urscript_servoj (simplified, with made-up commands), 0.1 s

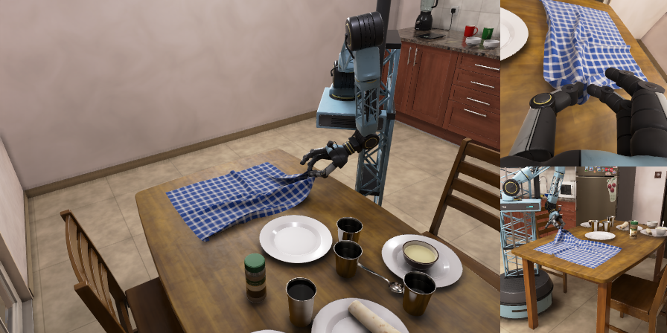R joints -97 52 12 145 79 -68 90, 168 390 104, 79 27 -55, 46 -86 23, 1, tips 0 -9 174, 30 46 180, 0 15 171, -30 124 157. Torso joints 541. Camera 0 1835 968, 26 -83 -50, -96 -27 -5
servoj([-1.6887, 0.9067, 0.2113, 2.5223, 1.3781, -1.1887, 1.5745])
rq_move(253)
set_thumb([0.000, -0.009, 0.174])
set_index([0.030, 0.046, 0.180])
set_middle([0.000, 0.015, 0.171])
set_ring([-0.030, 0.124, 0.157])
set_torso([0.541])

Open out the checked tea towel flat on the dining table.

servoj([-1.7102, 1.0428, 0.3032, 2.4594, 1.4808, -1.3304, 1.6890])
rq_move(255)
set_thumb([0.000, 0.001, 0.169])
set_index([0.030, 0.046, 0.181])
set_middle([0.000, 0.007, 0.168])
set_torso([0.540])
